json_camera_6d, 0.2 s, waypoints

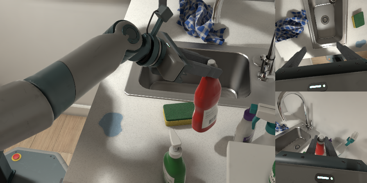R 175 -57 853, 81 15 56, 35 65 -68, 30. L 89 -309 1148, 3 72 70, -18 69 -70, 128. Camera 1001, -3 -71 -70
{"right": {"position": [0.175, -0.057, 0.853], "rotation": [0.469, -0.748, -0.470, 0.350, 0.646, -0.678], "gripper": 0.030}, "left": {"position": [0.089, -0.309, 1.148], "rotation": [0.983, 0.107, -0.149, -0.181, 0.690, -0.701], "gripper": 0.128}}

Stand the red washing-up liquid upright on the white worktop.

{"right": {"position": [0.181, 0.016, 0.860], "rotation": [0.487, -0.715, -0.503, 0.265, 0.669, -0.695], "gripper": 0.026}, "left": {"position": [0.089, -0.309, 1.148], "rotation": [0.983, 0.106, -0.150, -0.181, 0.691, -0.700], "gripper": 0.128}}
